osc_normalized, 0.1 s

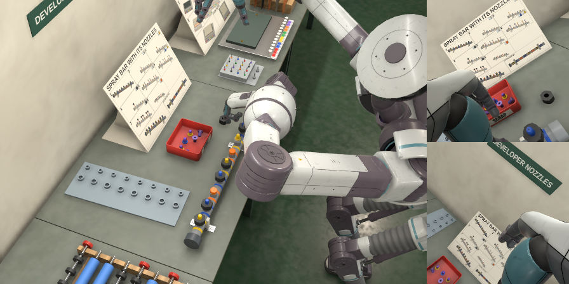R 681 -193 502, 0 0 -100, 100 0 0, 119, tips 21 -14 152, 30 130 154, 6 130 155. L 602 -102 142, 6 0 -100, -97 23 -6, 26, tips 21 -26 153, 22 -90 155, 9 -54 93. Base. Camera 605 1161 1398, 4 -68 -73, -99 -10 4

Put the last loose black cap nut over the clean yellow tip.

[0.000, 0.000, 0.000, 0.000, 0.000, 0.000, -1.00, 0.000, 0.000, 0.000, 0.000, 0.000, 0.000, 0.000, 0.000, 0.000, 0.054, -0.122, 0.003, 0.003, 0.020, 0.033, 0.52, 0.000, 0.000, 0.000, 0.000, 0.000, 0.000, 0.000, 0.000, 0.000, 0.000, 0.000, 0.000]
